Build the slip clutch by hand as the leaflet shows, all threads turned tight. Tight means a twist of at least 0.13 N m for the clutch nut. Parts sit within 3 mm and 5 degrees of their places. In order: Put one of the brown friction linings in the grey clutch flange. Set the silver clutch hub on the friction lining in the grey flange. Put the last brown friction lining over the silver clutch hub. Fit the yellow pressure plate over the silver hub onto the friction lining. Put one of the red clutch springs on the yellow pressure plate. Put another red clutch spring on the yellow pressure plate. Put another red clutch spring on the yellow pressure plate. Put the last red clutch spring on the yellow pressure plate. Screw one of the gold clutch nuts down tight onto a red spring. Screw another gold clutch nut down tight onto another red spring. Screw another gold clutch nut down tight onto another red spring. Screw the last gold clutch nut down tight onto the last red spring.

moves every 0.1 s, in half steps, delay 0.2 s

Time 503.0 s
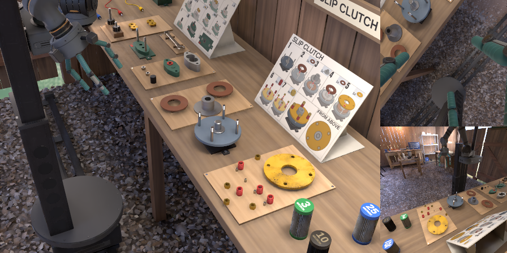C539 R431693542548587503523491403128e402585581

hold
B500498500
B500491500
B500482500
B500474500
B500466500
B500458500
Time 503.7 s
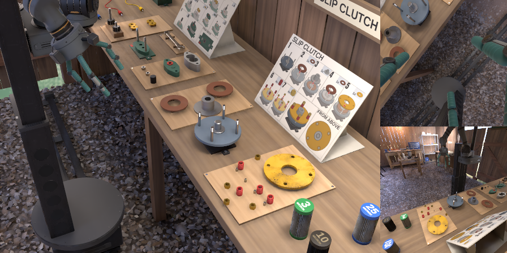C539 R435693535549587503523491403128e405585575

B500451500
B500445500
B500440499
B499436499
B499433500
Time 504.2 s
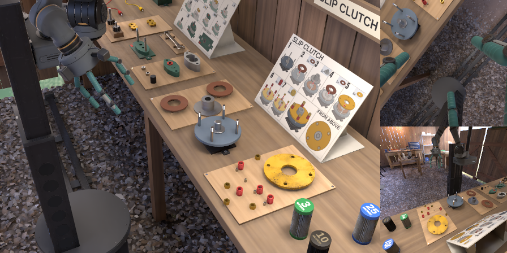C539 R447693508548587503523491403128e416585550

B500431500
B500430500
B500431500
B500432500
B500433500
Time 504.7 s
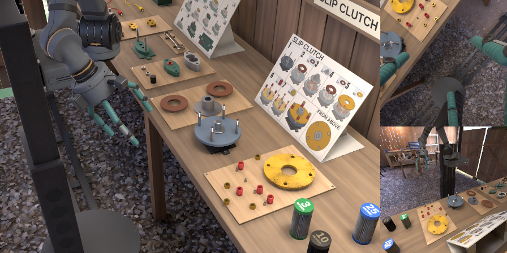C539 R462693477548587503523491403128e432585516

B500437500
B500443499
B500448499
B500454500
B500461500
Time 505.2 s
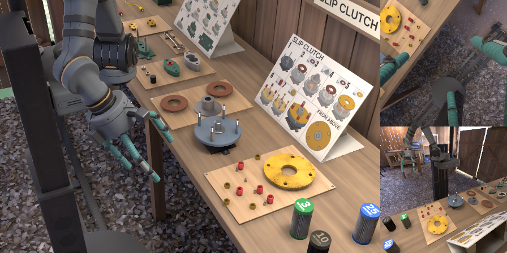C539 R476693447548587503523491403128e446585486

B500469500
B500476500
B500485500
hold
hold
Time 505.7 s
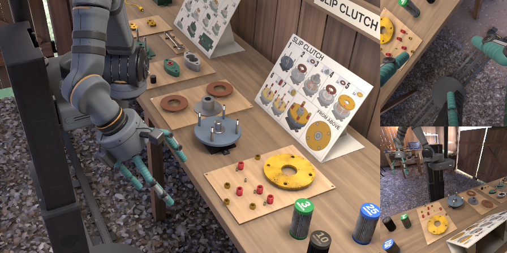C539 R483693432548587504523491403128e453585471

hold
hold
hold
hold
R502500501500498500500
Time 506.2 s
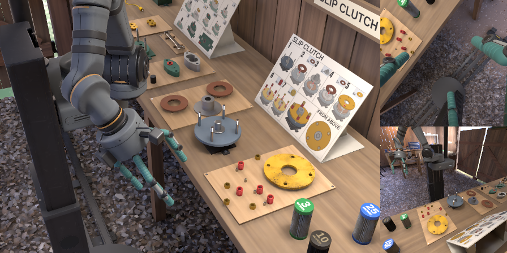C539 R483693433548587503523491403128e453585471

R508500506500496500500
R520500510498490499500
R532502514498486499500
R541502518497480500500
R551500526496474499500
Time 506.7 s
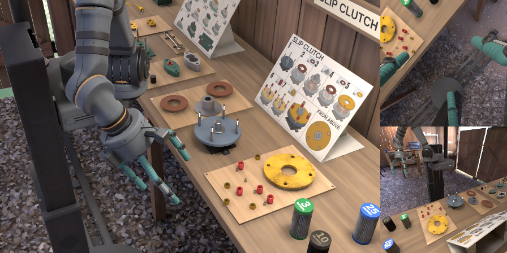C539 R488693435548587507531490405128e455586471

R559500534497470498500e524498501
R569502544497464498500e527498500
R572504551495460496500e534500505
R576502565495456496500e540502510
R583502580495452494500e542500514
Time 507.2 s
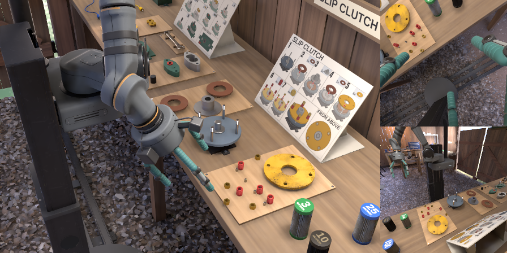C539 R505694446545587519560486421128e463586472

R582504591495448494500e544502518
R576504602495446494500e548502523
R571502616496442492500e548502529
R564504631496438492500e549502534
R554504641496438492500e549504542
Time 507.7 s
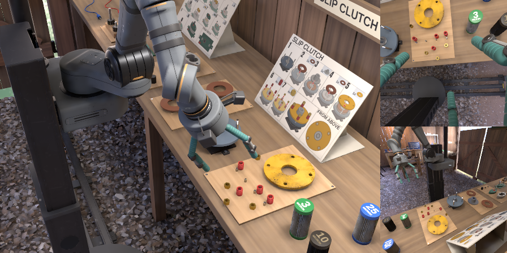C539 R526695474535587536590479463128e476586478

R541504648497436490500e547502548
R527504658500432490500e544504551
R514504658497432490500e540504557
R509504652494434488500e534502565
R502504647492434487500e528502569
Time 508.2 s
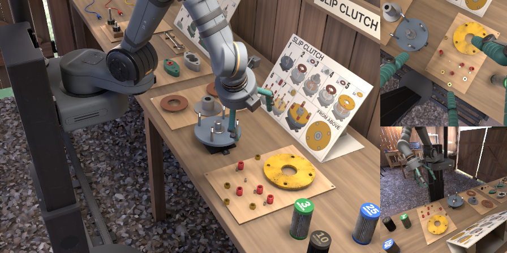C539 R535696510516586548594472518128e488587492

R495504646492434484500e523502572
R486504642493436482500e514502575
R473504640495438484500e505502574
R461502638496440482500e499502572
R451498636499442482500e493500570
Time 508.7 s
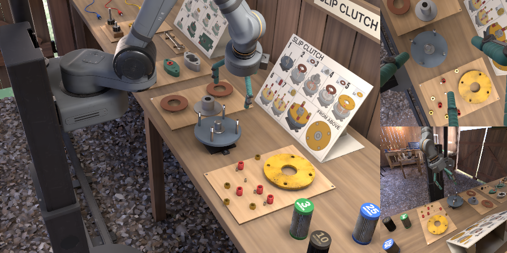C539 R533698549499589545562465570128e494588513

R442498627500444483500e486502565
R435498619502446484500e483504560
R430498610502448484500e480502557
R427496598502452487500e477502550
R425496586504458488500e474502541
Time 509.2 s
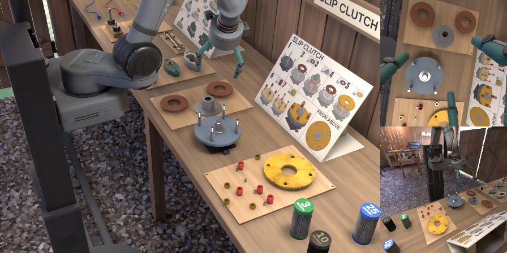C539 R517698583490591541511461591128e490588531

R425496576506462489500
R430496563504466491500
R436498552505470494500
R443498542504474495500
R450496533504478495500
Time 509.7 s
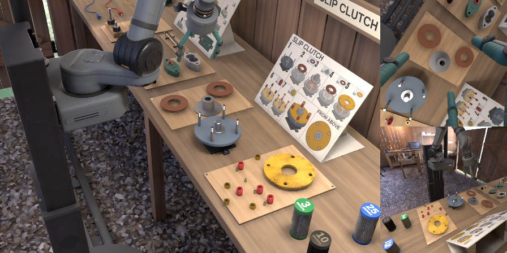C539 R498697603485591539475459588128e483588542

R461496526504482495500e487506508
R472498517504488498500
R485500506
R496500502500498500500
hold
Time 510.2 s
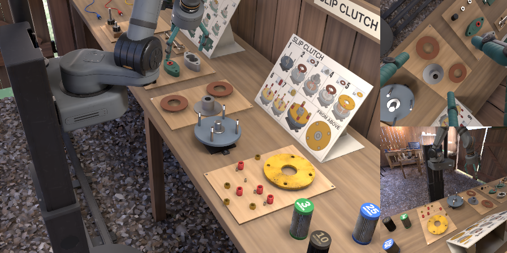C539 R488697609483591539461458582128e480588544

hold
hold
hold
R502506501e501506498
R502516501e500518500
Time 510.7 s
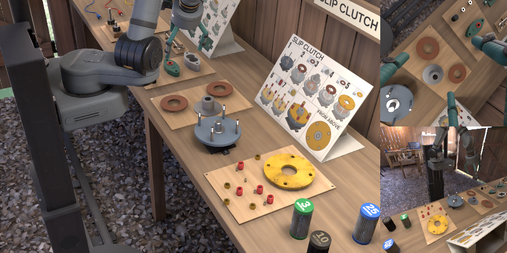C539 R488697609483591538461458582128e480588545

R500528500e500528500
R500538500e502536501
R500548500e504540505
R500546500e502540504
R500538500e500538500
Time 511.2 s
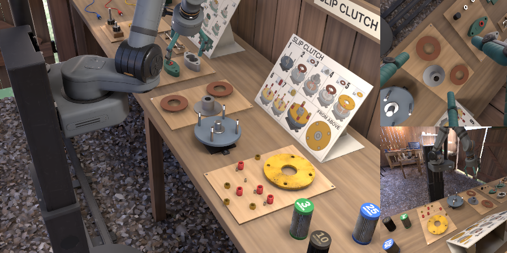C539 R488707609483591538461458582128e480596545

R500536500e498536499
R501540498e500540500
R500542500e501542498
R500536500e500536500
R500532500e498534499
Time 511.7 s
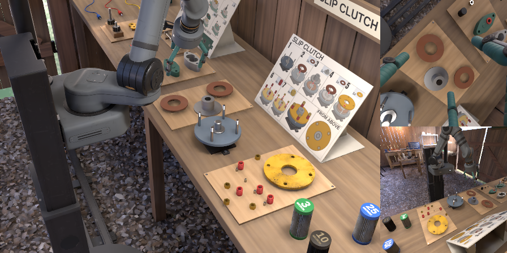C539 R488717610483591538461458582128e480607545

R500536500e498538499
R500542500e500542500
R500542500e500542500
R500538500e500540500
R500540500e500540500
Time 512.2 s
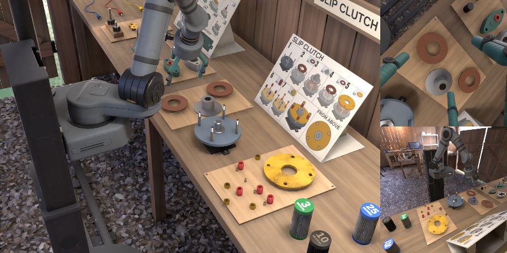C539 R489727610483591538461458582128e480618545

R500540500e500540500
R500540500e500540500
R500538500e500538500
R500534500e500536497
R500526500e498532496
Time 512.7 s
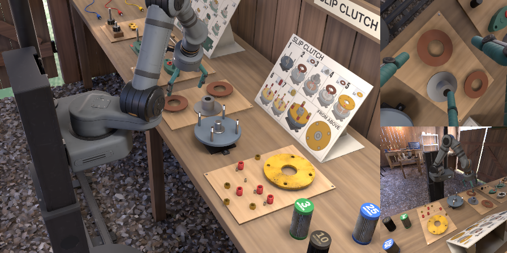C539 R489738610483591538461458582128e480629545

R500516500e496522495
hold
hold
hold
hold
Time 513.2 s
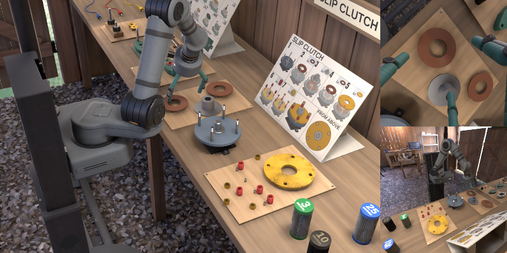C539 R488741610483591538461458582128e480633545

R495514504494490495496
R487528508486478489500
R486534512482472484500
R486534512482472484500
R486532509482474484500
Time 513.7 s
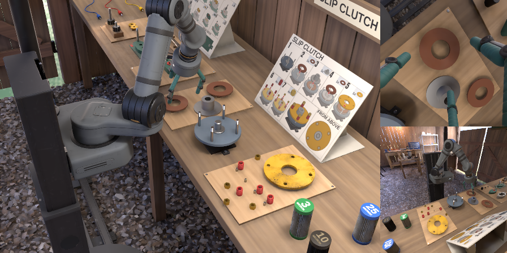C539 R486747611485595526445470578124e479635552

R488530509482474484500
R489530512482474484500
R487532510484474485500
R487532510484474485500
R488528509484476485500
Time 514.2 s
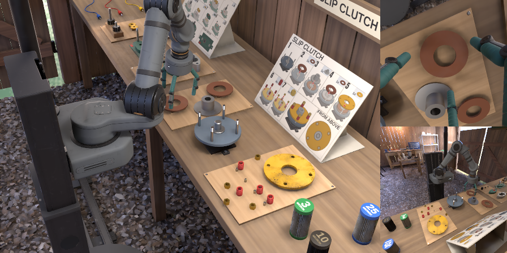C539 R483755614493599509426489566124e475638568

R492518507490484490500
hold
hold
hold
R501508498
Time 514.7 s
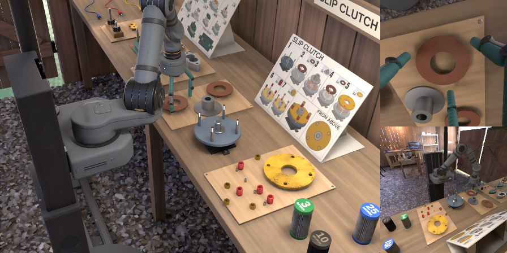C539 R482758615500600500418499557124e472641576

R501514498
R501514498
R501510498
hold
hold
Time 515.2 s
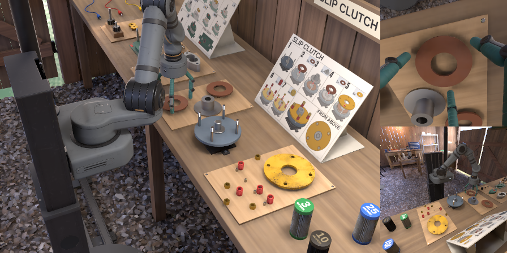C539 R482761615499600500418499557124e473642577

hold
hold
R499502502
R498502503
hold
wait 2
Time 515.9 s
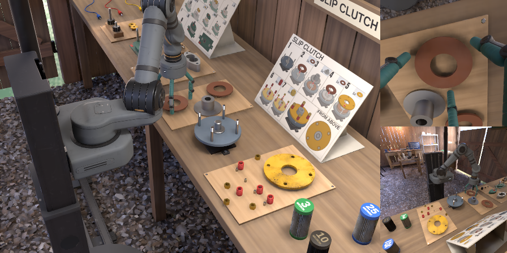C539 R482761615499600500418499557124e473642577

R500500500500500500475
hold
hold
hold
hold
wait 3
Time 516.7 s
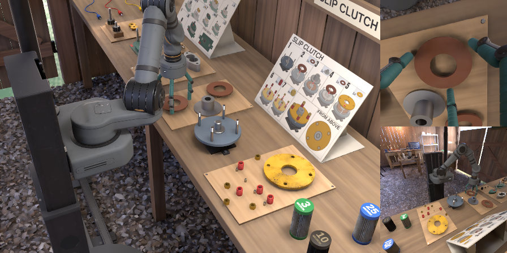C539 R482761615500600500418499557109e473642577

hold
hold
hold
hold
R500486500
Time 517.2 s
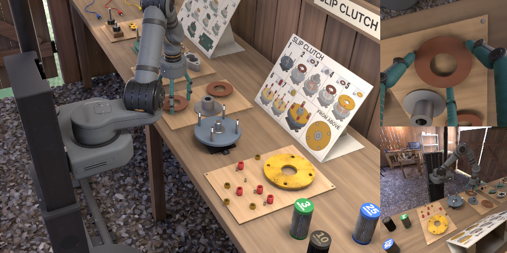C539 R482761615500600501418499557108e473642577

R500458500
R507430490
R518414473
R533420452
R550436433
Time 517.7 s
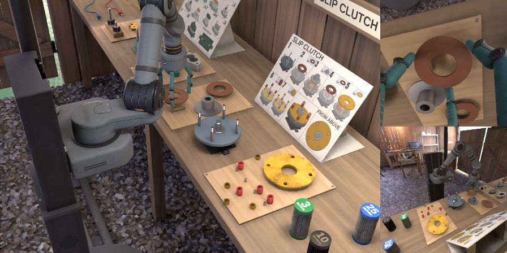C539 R483748613500600501418499557108e472636568

R559452422
R561460416
R562466414
R564472411
R566482412
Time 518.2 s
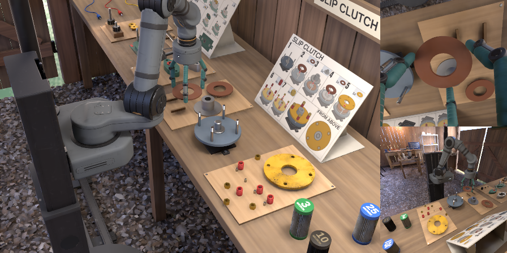C539 R500733589499600501418499557108e475629547

R565492414497500498500
R562498414
R561502416
R556502425
R547502440
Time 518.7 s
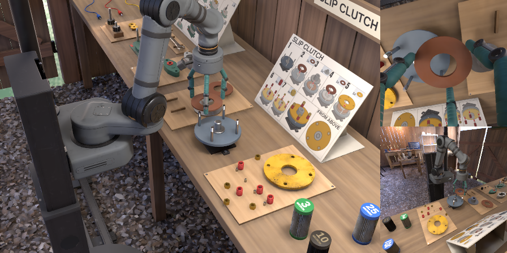C539 R516732566499600500418499557108e479628532

R530502460
R513500482
R502500497
hold
R499500502
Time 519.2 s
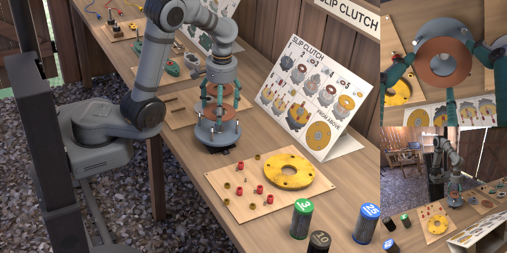C539 R522732559500600500418500557108e481628528

hold
hold
R499500502
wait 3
R497516500
R494536501
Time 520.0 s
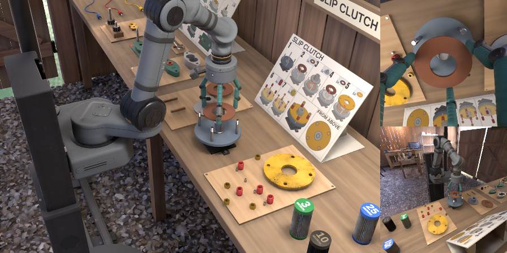C539 R522732559500600500418500557108e481628528

R496550499
R500554500
R500554500
R500548500
R500534500
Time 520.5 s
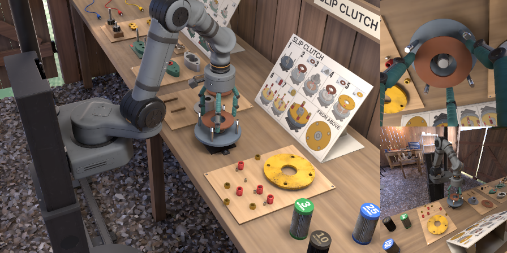C539 R521745559499600500418500557108e487631533

R500518500
hold
R500502500
hold
hold
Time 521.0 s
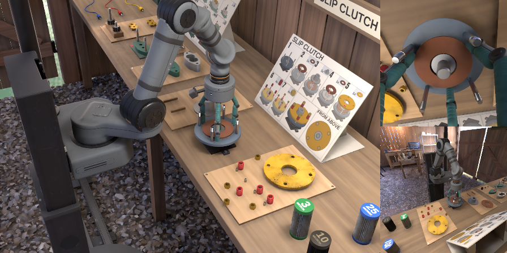C539 R521750559500600500418500557108e489633535

R500500500502500501511
hold
hold
hold
hold
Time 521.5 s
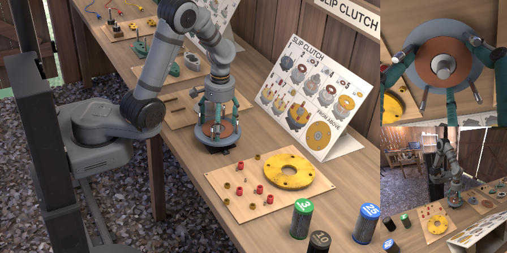C539 R521750559499600500418499557115e489633535

hold
R500488500
R500466500
R500440500
R499416502
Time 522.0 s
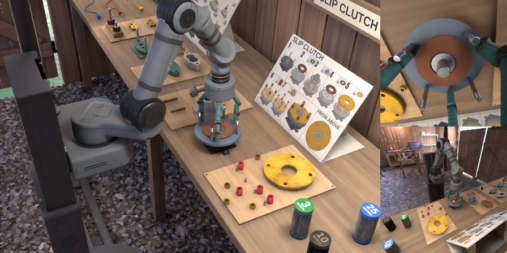C539 R521745559499600500418499557119e488632533

R497418518504500501500
R494438545513500502500
R490464573519500504500
R489482594522500507500
R488496603527500508500
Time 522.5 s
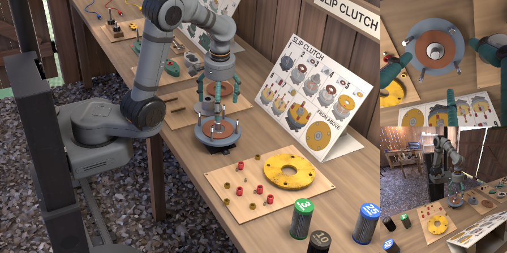C539 R519729570498599511418492557119e480628529

R488506603530500507500
R488518596532500507500
R490534593532500507500
R494542575529502504500e531528516
R495542554525502504500
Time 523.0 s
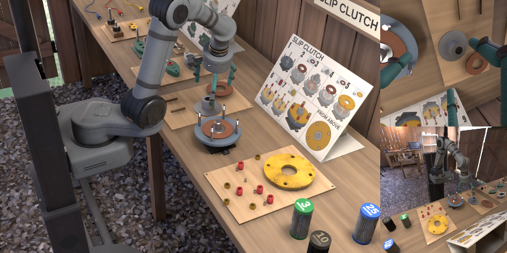C539 R517733595492594534419474552119e486631537

R497530528516500502500
R500514510507500500500
hold
hold
hold
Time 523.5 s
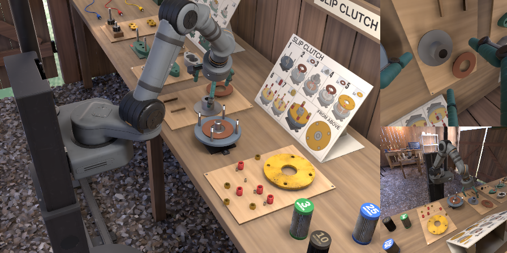C539 R516739602490589545420466549119e490636538

hold
hold
hold
hold
R498510506487500498460
R496520515474500495460
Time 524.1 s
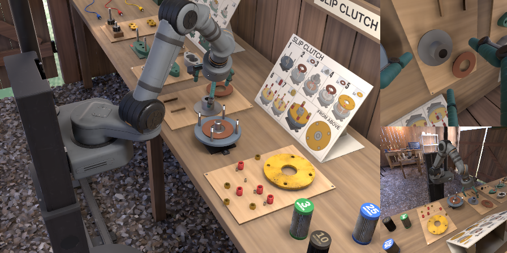C539 R516739602491589545420466549119e490636538

R496524522469500494460
R496524519469500492460
R496522515469500492461
R495522516469502492500
R496522519469502492500
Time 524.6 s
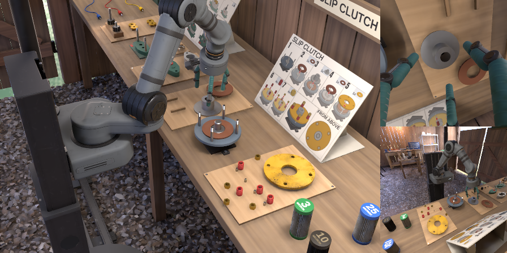C539 R515745606495598520418484556090e489637555

R495524516470500493500
R498528509481500496500
R500534503
R501532498
R500528500
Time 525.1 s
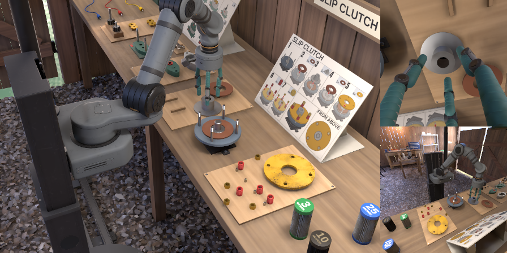C539 R515752609499600500418500558068e488643570

R499522502
R499514502
R500506500
hold
hold
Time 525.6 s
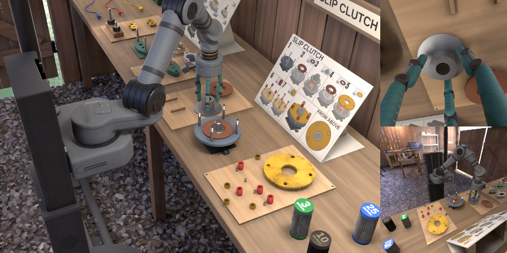C539 R515757609500600500418499558068e490645572

R500500500
R500500500500500500470
hold
hold
hold
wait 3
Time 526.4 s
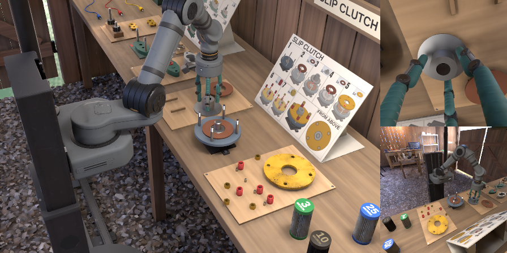C539 R515757609500600500418499558058e490645572

hold
hold
hold
R500496500
R500472500
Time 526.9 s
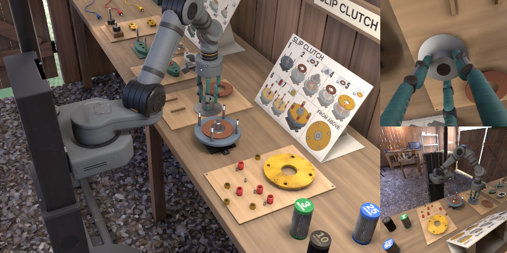C539 R515757609499600500419499558049e490645572

R501442496
R503412482
R505396464
R507396448
R509408434
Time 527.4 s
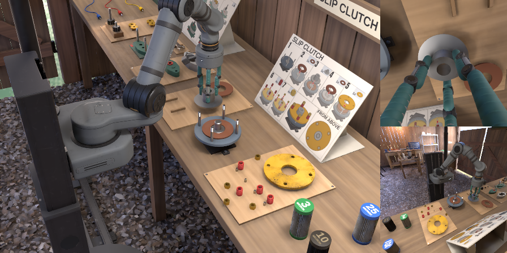C539 R515741606500600500418500558049e486637564

R511428418
R512446404
R513470400
R513488400498500499500
R513498400
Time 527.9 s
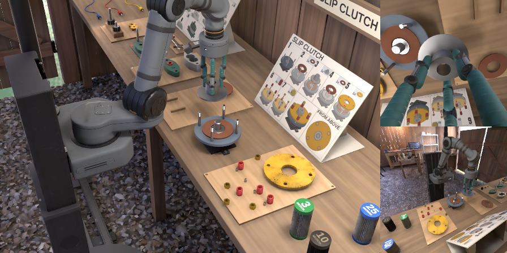C539 R518725581500600501418499558049e480629543

R512498404
R511498416
R510498437
R505496466
R500494490
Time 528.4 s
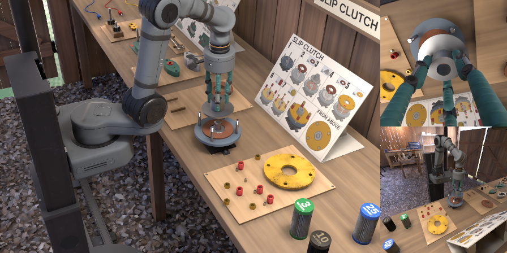C539 R521725560500600501418500558049e477627528

hold
hold
hold
R499514502
R499532502
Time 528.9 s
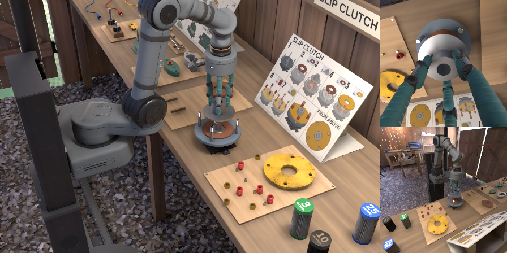C539 R521726559500600500418500558049e477627528

R499540502
R500536500
R498528499
R497520498
R500520500
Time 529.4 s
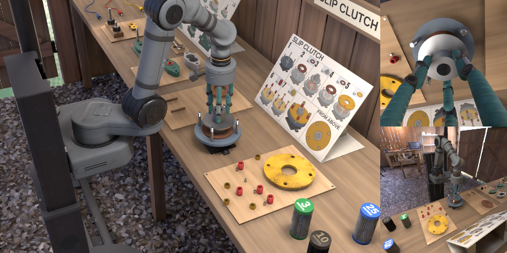C539 R521737559500600500418500558049e481628531

R498526499
R500524500
R500514500
R498504499
hold
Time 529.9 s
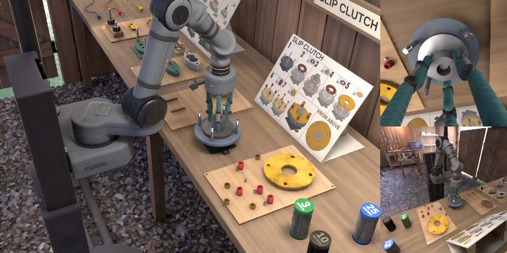C539 R521743559500600500418500558049e485630533

hold
R498506499500500500540
R500504500500500500540
R500504500500500500540
R500502500500500500540
R498500499500500500540
